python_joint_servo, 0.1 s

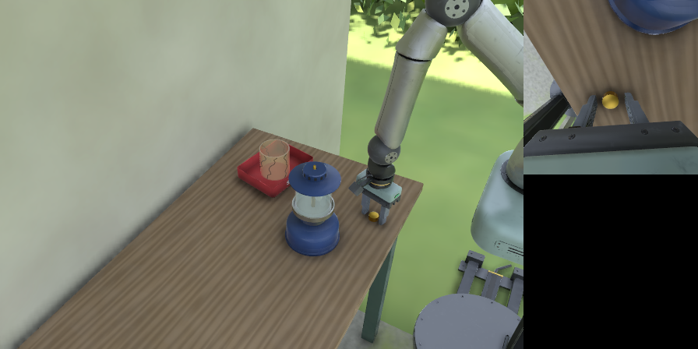R joints -20 42 6 130 -25 9 -25, 374 157 15, 0 0 -100, 96 -28 0, 46. Torso joints 580. Base. Camera 117 1059 940, 43 -63 -65, -85 -53 -5
arm.servo_j([-0.345, 0.729, 0.103, 2.273, -0.439, 0.157, -0.436])
arm.gripper.move(0.046)
torso.move(0.580)
base.move(0.000, 0.000, 0.000)

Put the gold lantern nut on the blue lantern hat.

arm.gripper.move(0.014)
